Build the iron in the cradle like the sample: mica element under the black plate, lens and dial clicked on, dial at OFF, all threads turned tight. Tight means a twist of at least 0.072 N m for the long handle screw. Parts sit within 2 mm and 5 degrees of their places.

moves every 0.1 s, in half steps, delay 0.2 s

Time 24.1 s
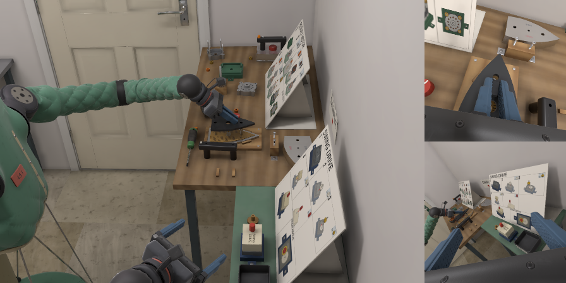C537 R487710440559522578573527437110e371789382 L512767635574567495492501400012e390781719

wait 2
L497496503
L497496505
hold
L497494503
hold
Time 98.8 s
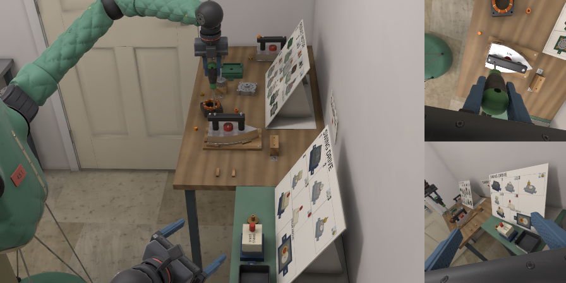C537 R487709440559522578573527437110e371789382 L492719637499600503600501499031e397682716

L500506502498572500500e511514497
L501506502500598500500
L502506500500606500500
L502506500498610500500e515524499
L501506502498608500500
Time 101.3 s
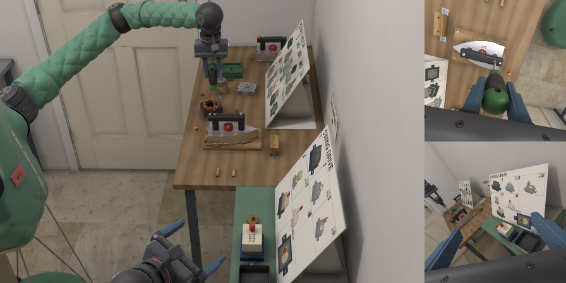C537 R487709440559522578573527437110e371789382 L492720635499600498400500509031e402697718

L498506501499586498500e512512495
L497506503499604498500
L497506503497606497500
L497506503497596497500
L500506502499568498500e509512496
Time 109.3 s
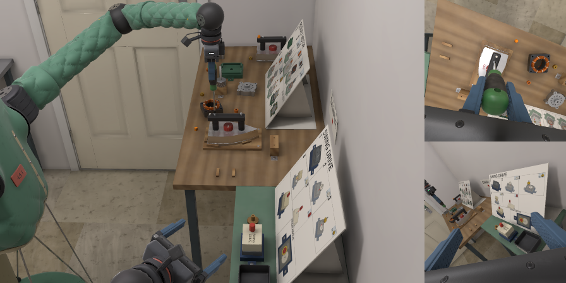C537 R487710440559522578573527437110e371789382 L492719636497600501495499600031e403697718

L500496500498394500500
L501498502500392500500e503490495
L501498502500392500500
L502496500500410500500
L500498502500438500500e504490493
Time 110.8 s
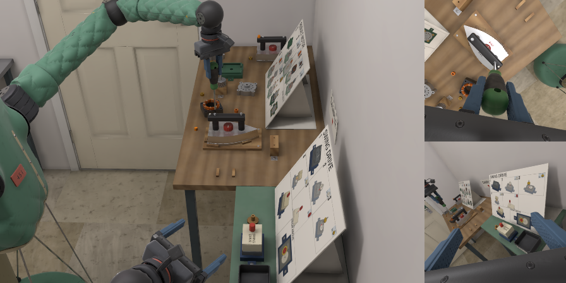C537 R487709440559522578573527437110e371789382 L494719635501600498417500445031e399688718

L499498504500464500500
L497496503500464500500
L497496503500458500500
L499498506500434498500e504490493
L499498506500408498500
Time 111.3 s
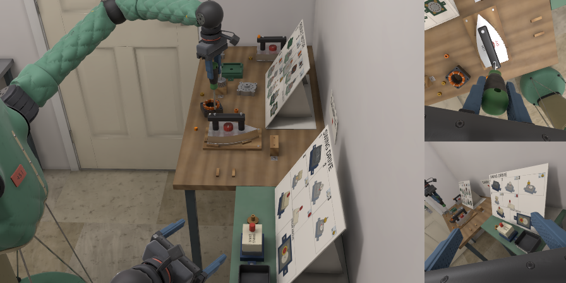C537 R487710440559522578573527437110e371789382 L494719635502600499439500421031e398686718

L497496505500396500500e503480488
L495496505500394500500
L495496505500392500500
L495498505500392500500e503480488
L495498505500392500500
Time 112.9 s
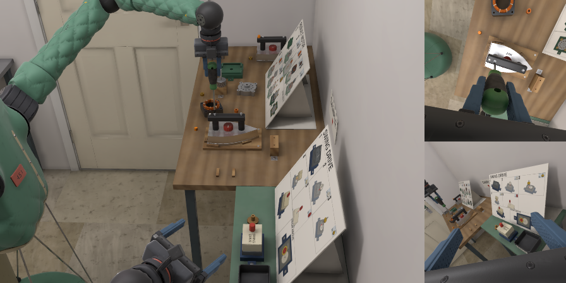C537 R487710440559522578573527437110e371789382 L492719637500600503600500501031e394674715

L499510504500506500500
L500508502500544500500
L501506502500586500500e515520498
L503506503500604500500
L504506501500608500500
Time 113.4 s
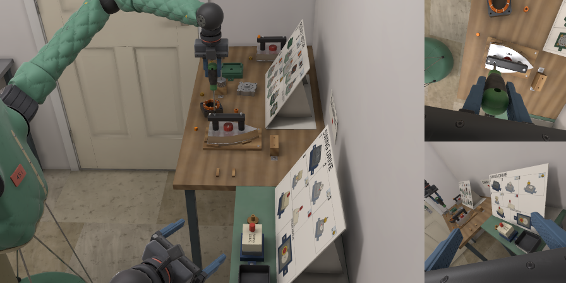C537 R487709440559522578573527437110e371789382 L493720637500600503600501494031e394676715

L502506500500610500500e516524500
L502506500500608498500
L500506498500608498500
L500506498500610498500e516526500
L500506498500608498500
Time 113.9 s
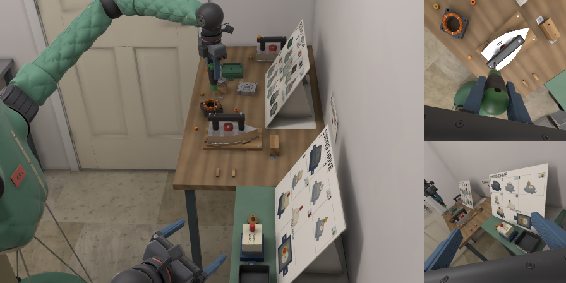C537 R487709440559522578573527437110e371789382 L494720637502600501543500410031e396681717

L500506498499608498500e515520498
L499506498499608498500
L496506499499608498500
L496506499499596498500e513522499
L498506500499566498500
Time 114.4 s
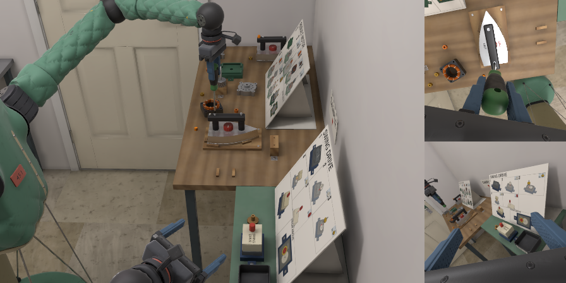C537 R487709440559522578573527437110e371789382 L494720636501600499445500416031e398686718

L498506500499546498500
L498506501499540498500
L498506501499538498500
L498506501499536498500
L498506501499546498500e509508496
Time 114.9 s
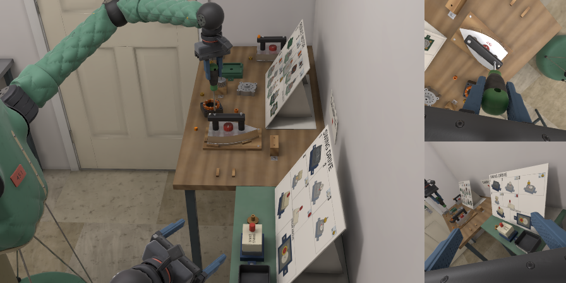C537 R487710440559522578573527437110e371789382 L493720635500600498407499464031e399690718

L498506501499572498500
L496506501499590498500
L496506501499574498500e511516497
L498506501499552498500
L498506501499538498500
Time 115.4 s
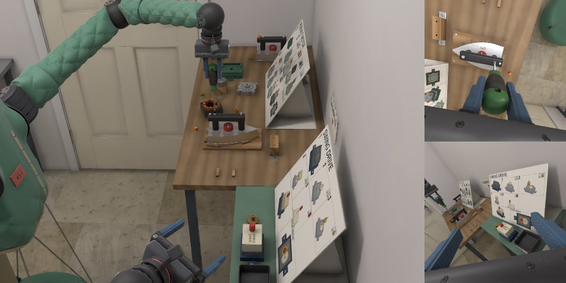C537 R487709440559522578573527437110e371789382 L493720635498600498402499519031e401692718

L498506501499536498500
L498506501499538498500
L497506503499538498500
L497506503497536497500e504508499
L497506503497538497500
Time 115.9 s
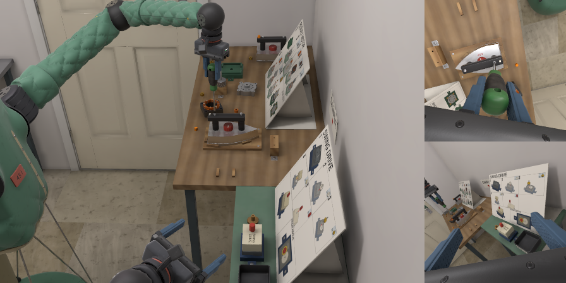C537 R487709440559522578573527437110e371789382 L492720635497600498418499557031e401694718

L498506501499536498500
L498506501499536498500
L498506501499538498500
L498506501499538498500
L500506502499558498500e509510496
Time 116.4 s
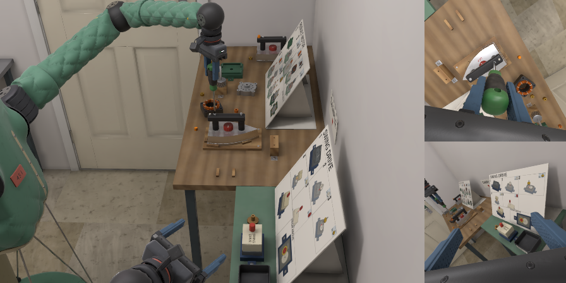C537 R487709440559522578573527437110e371789382 L492720635497600499442499581031e402695718

L497506503499588498500
L497500503499576498500
L499492504498534500500
L500488500498482500500e503492495
L499490498499430498500e501484494
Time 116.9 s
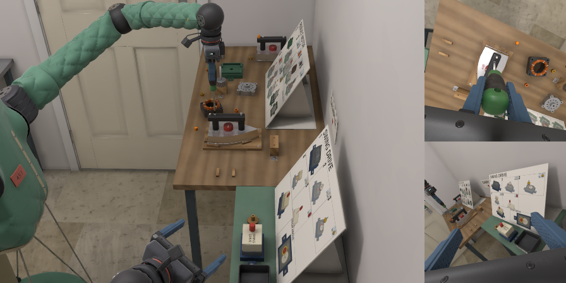C537 R487709440559522578573527437110e371789382 L491720636497600501491499600031e403697718

L499492498499402496500e501488496
L500496498499392498500e503490495
L502498500500394500500
L502498500500392502500
L502498500498392500500e499484494
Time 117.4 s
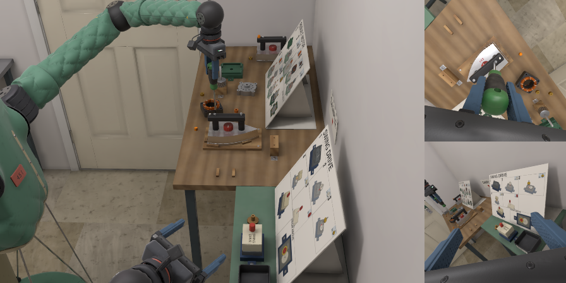C537 R487709440559522578573527437110e371789382 L492719635498600498439500579031e401694718

L501498502500390500500
L501494504500394500500
L501496504500392500500e501486494
L501498504500394498500
L501498504500394498500
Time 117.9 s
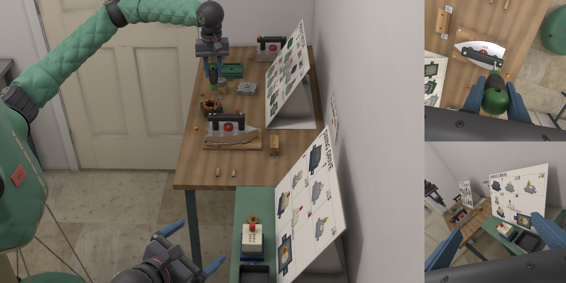C537 R487709440559522578573527437110e371789382 L493719635500600497401500488031e399690718

L501498506498398500500e502486492
L499496506498424500500
L497496503500450500500
L497498503500462500500
L499498504500464500500
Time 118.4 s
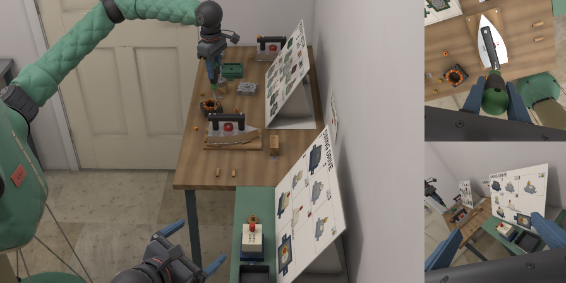C537 R487710440559522578573527437110e371789382 L494719636503600498445500416031e397686718

L497496503500464500500e506490491
L497496503500462500500
L497498505500440500500
L497498505500412500500e505484489
L495496505500396498500
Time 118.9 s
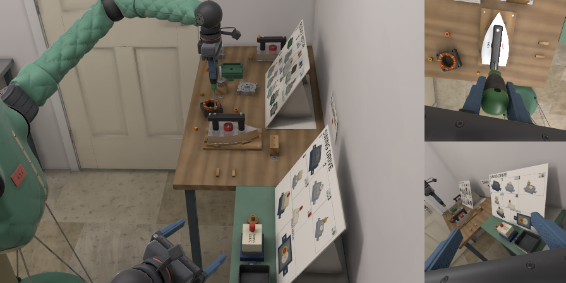C537 R487709440559522578573527437110e371789382 L494719636504600499484500401031e396684718

L493496504500394498500
L493498504500392500500e506478485
L495498503500392500500
L495496503500394500500
L493498502500394500500e507476481
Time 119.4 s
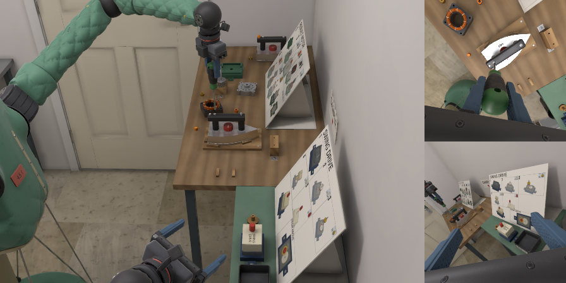C537 R487709440559522578573527437110e371789382 L493719637503600503570500428031e394678717

L494498501500414500500
L496496501500456500500
hold
hold
hold
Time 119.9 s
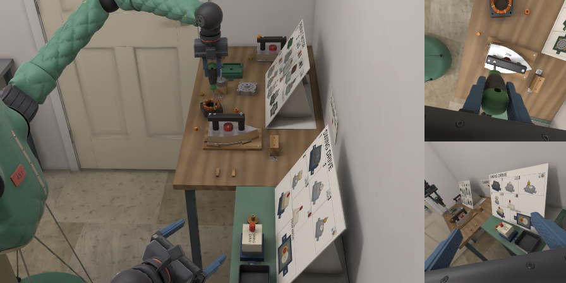C537 R487710440559522578573527437110e371789382 L492719637500600505600500500031e394673714

hold
L498498501
L498504501
L497510503500506500500
L499508504500544500500
L501504502500586500500e514522501
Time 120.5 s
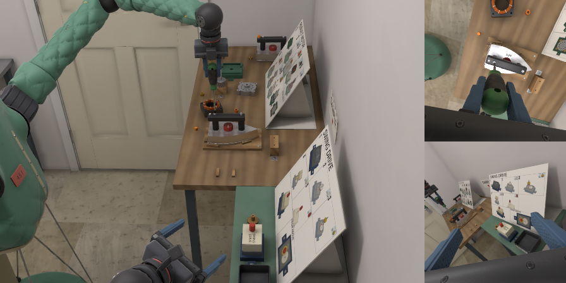C537 R487709440559522578573527437110e371789382 L492720637500600505600500500031e394673714

L501504502500604500500
L501504502500606500500
L502504500498608500500e514526503
L502504500500612500500
L500504498500610498500
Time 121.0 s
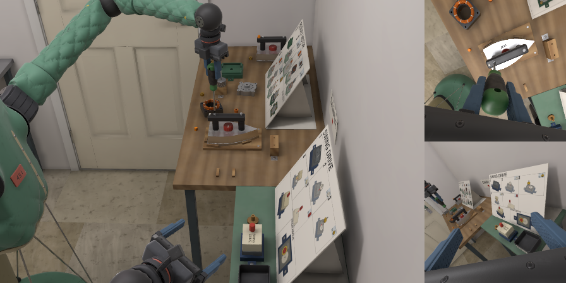C537 R487710440559522578573527437110e371789382 L493720637503600503568500427031e395679716

L500504498499608498500e512526503
L500504498499610498500
L500504498499608498500
L499504498499606498500e515524499
L498504500499608498500
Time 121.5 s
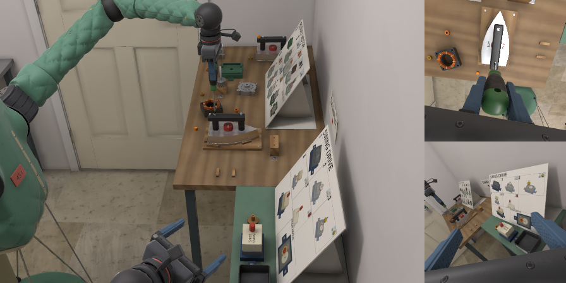C537 R487709440559522578573527437110e371789382 L494720636503600499472500404031e396684718

L498504500499608498500e515522498
L496504499499608498500
L496504499499610498500e516522496
L496504501499608498500
L496504501497600497500
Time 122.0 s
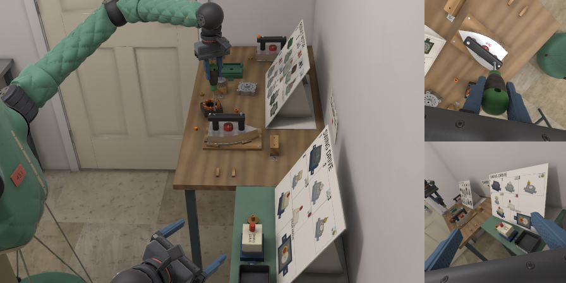C537 R487710440559522578573527437110e371789382 L493720635500600497403499474031e399689718

L498504501496572499500e514514495
L498504501499546498500
L498504500499538498500
L498504501499538498500
L498504501499536498500
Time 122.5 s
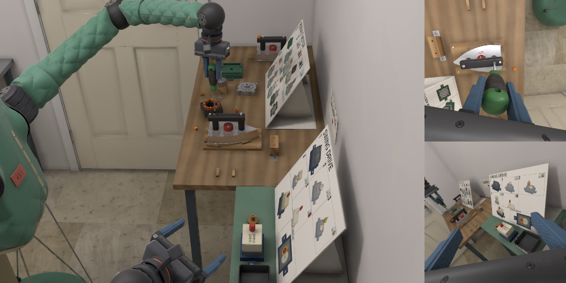C537 R487709440559522578573527437110e371789382 L492720635497600497409499543031e400692718

L498504501497542497500
L498504501499568498500e509510496
L495504503498594500500
L497504503496604499500
L497504505496608499500e514518495
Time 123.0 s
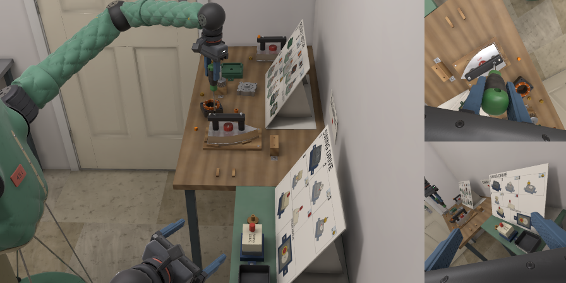C537 R487709440559522578573527437110e371789382 L492720635496600499441498581031e402694718

L497498503496574499500
L496490501
L498488500499470498500
L499490498499420498500
L498494500498398500500e501486494
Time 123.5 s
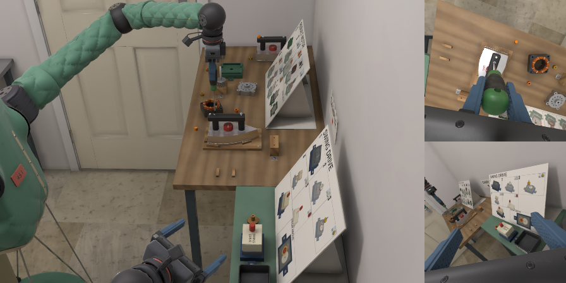C537 R487710440559522578573527437110e371789382 L492720636495600501495499600031e403696717

L500496500498392500500
L502496500500394500500
L502498500500394500500e501488494
L501498502500394500500
L501498502500394500500e499486496
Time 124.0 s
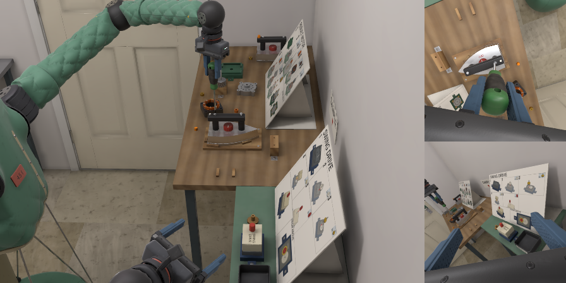C537 R487709440559522578573527437110e371789382 L493719635497600496415500553031e401693718

L501498502500406500500
L500496502500434498500
L499496504500456498500
L499498504500464500500
L499498504500464500500e506492493
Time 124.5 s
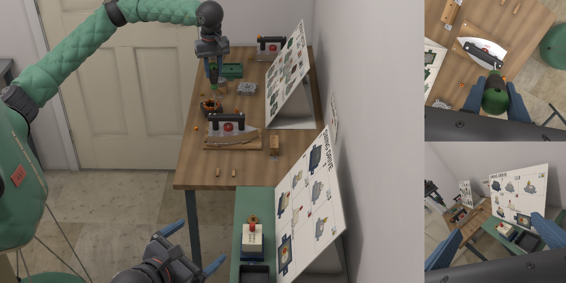C537 R487709440559522578573527437110e371789382 L493719635501600496403500475031e399690718

L498498501500464500500
L498496501498454500500
L499496504498428500500
L499496506500412500500e502484490
L499498506500430500500
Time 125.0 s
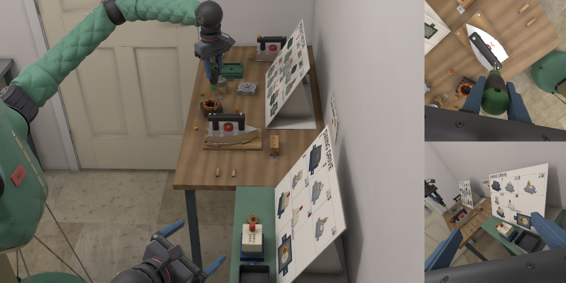C537 R487710440559522578573527437110e371789382 L494719635503600496422500438031e398688719

L497498503500452500500
L497496503500462500500
L497496503500464500500
L497498503500464500500e506490491
L497498503500462500500
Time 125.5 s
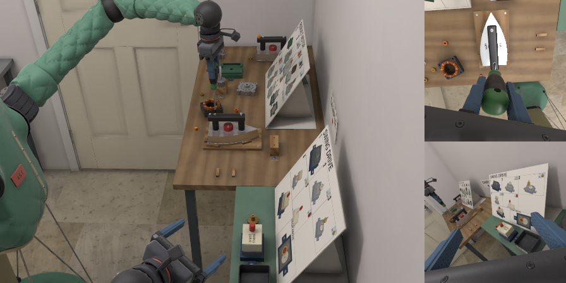C537 R487709440559522578573527437110e371789382 L494719636504600498467500406031e396685718

L497496503500438500500
L497498505500410500500
L497498505502396500500e506478485
L495496505502394500500
L493496504500394498500e504476484
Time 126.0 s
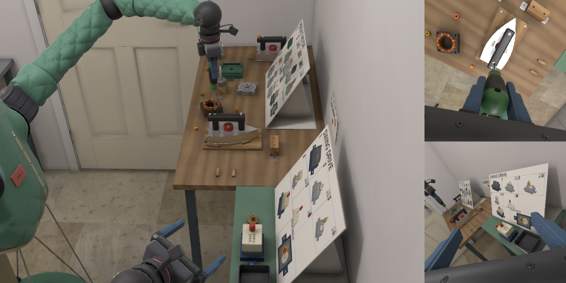C537 R487710440559522578573527437110e371789382 L494719637504600501528500404031e395682718

L493498504500392498500
L495496503500392500500e509476482
L496496501500390500500
L496496501500416500500
L495498503500462500500
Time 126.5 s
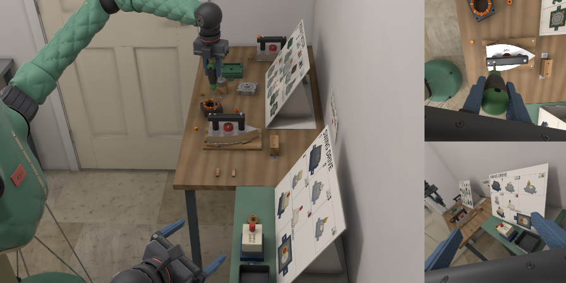C537 R487709440559522578573527437110e371789382 L493719637501600505596500474031e394675715

hold
hold
hold
L498498501
L498502501
L500506502
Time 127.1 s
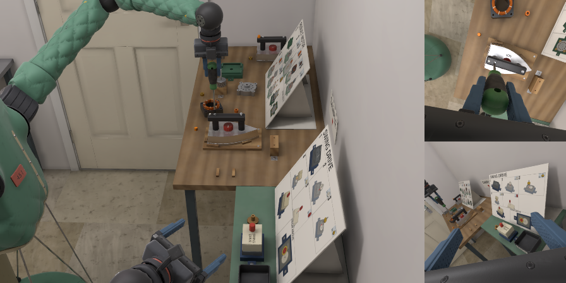C537 R487709440559522578573527437110e371789382 L492719637500600505600500500031e394673714

L500510502498508500500
L500508502498546500500e511512499
L501506502498588500500e512520501
L502504500498608500500
L502504500498610500500
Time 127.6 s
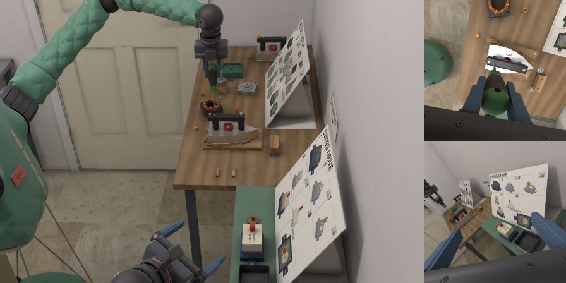C537 R487709440559522578573527437110e371789382 L493720637500600505599500486031e394674714

L502504500498610500500e513528505
L502504499499608498500
L500504498499608498500e514528503
L500504498499610498500
L500504498499610498500e512526503
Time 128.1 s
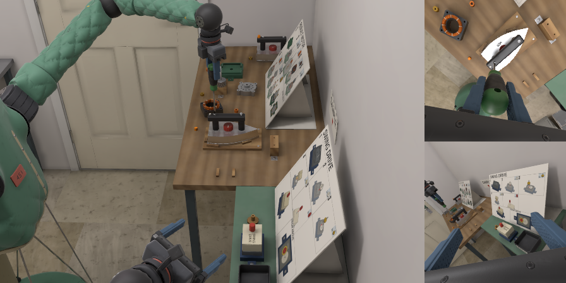C537 R487709440559522578573527437110e371789382 L494720637503600502541501409031e395680717

L500504498499608498500
L499504498497608497500e512524501
L499504498497608497500
L498504500497592497500
L498504500497564497500
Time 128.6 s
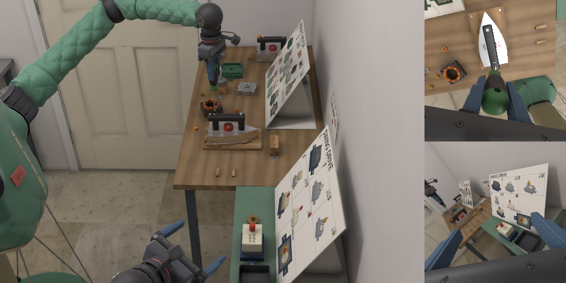C537 R487710440559522578573527437110e371789382 L494720636502600498443500418031e397686718

L498504500497544497500e509510498
L498504500499538498500
L498504500499538498500
L498504500497538497500
L498504501497536497500
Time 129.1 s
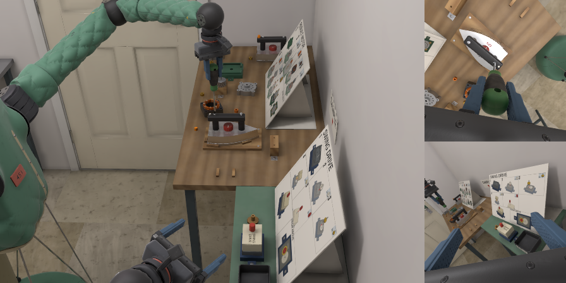C537 R487709440559522578573527437110e371789382 L493720635500600497407499465031e399689718

L498504501497536497500
L498504501497536497500
L498504500499536498500e509510496
L498504500499538498500
L498504500497538497500
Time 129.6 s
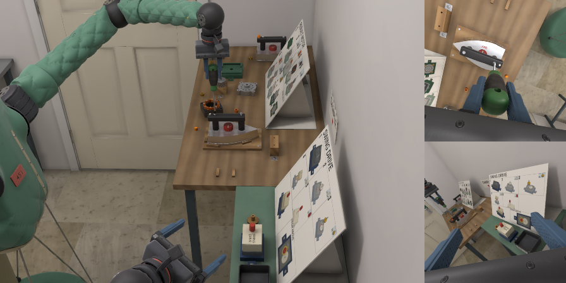C537 R487709440559522578573527437110e371789382 L493720635499600496400499498031e400691718

L498504501497536497500
L498504501497536497500e507508498
L498504501497536497500
L498504501497536497500
L498504501499538498500
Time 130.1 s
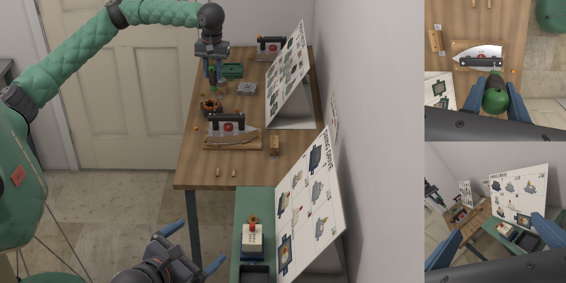C537 R487709440559522578573527437110e371789382 L492720635497600497405499532031e400692718

L500504502499538498500
L500504502496536499500
L498504501497536497500e507508498
L496504501497538497500
L498506501499538498500
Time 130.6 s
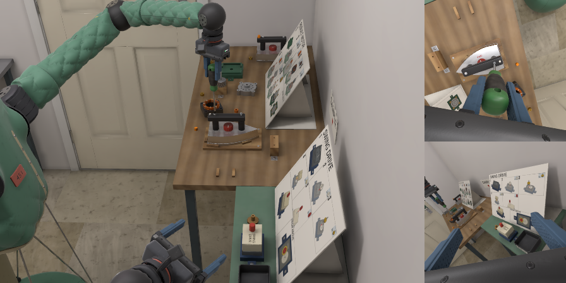C537 R487710440559522578573527437110e371789382 L492720635496600497422498562031e402694718

L498504501499536498500
L500504502496536499500
L498506501496538499500
L497506503497558497500e509512496
L497506503497586497500
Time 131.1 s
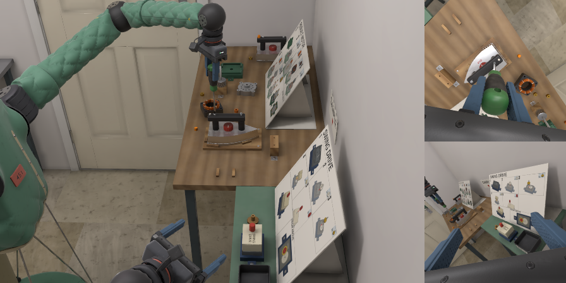C537 R487710440559522578573527437110e371789382 L492720635495600499448498585031e402695717

L497500503496574499500
L498492501498536500500e508502494
L498488500497482497500e503492495
L499488498499430498500e499488498
L499492498499402498500
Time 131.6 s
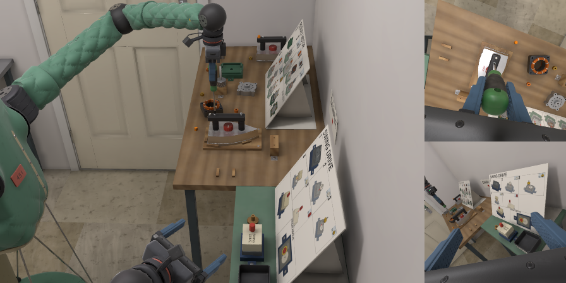C537 R487710440559522578573527437110e371789382 L492720636494600501499499600031e403696717

L500496500500394500500
L501498502500394500500e499490498
L502498500500392498500
L500498500500392498500e499486496
L501496502498392500500
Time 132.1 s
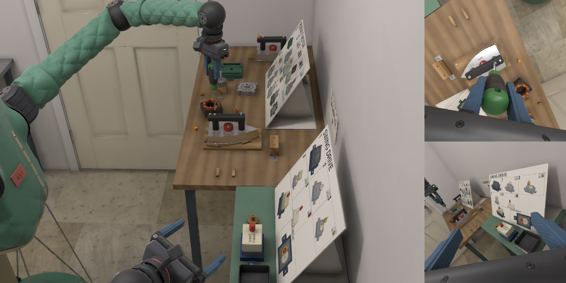C537 R487709440559522578573527437110e371789382 L492719635496600497424499565031e401693718

L501496504498394500500e499486496
L501498504500392500500
L501496504500398500500
L501498502500426500500e504488493
L499498504500450500500
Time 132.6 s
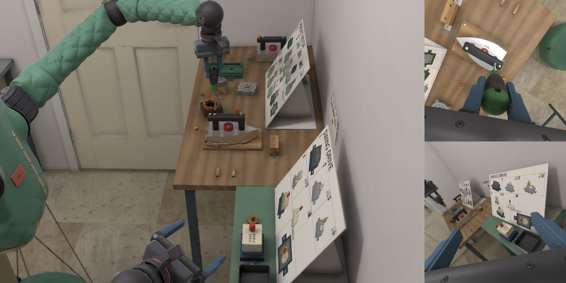C537 R487709440559522578573527437110e371789382 L493719635501600496405500469031e398689719

L497496503500462500500
L497498503500464500500
L499498504500464500500
L499498504500460500500
L497496503500438498500e504488491
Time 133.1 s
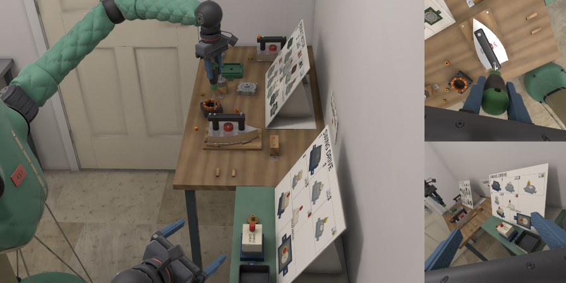C537 R487709440559522578573527437110e371789382 L494719635503600497433500426031e397686718

L497496505500410498500
L497496505500394500500e503476486
L497498505500392500500
L497496505500392500500
L494498507500394500500e506478485
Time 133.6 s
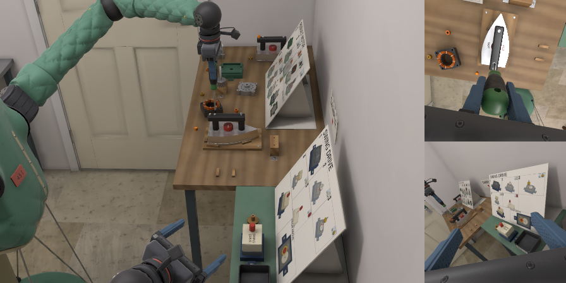C537 R487709440559522578573527437110e371789382 L494719636505600500495500400031e395682718

L494496507500392500500e504472483
L493496504500392500500e507474481
L493498502500392500500
L494498501500390500500
L496498501500412500500e508480483
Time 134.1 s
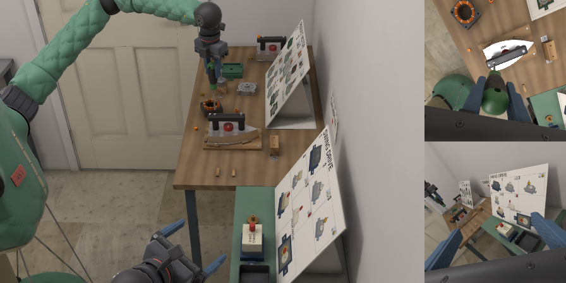C537 R487709440559522578573527437110e371789382 L493719637503600504583500444031e394676716

L497496503500458500500
hold
hold
L498498501
hold
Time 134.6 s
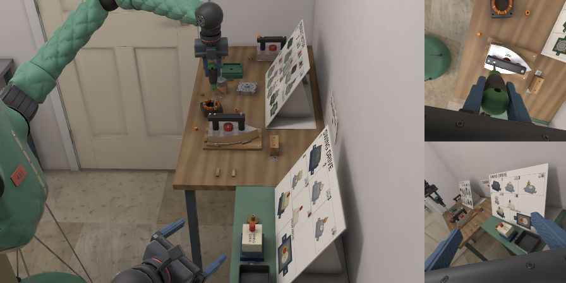C537 R487709440559522578573527437110e371789382 L493719637500600505600500500031e393672714

hold
L496498501
hold
L498498501
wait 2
L497498503
L497500505
L497506505
L497510503500506500500
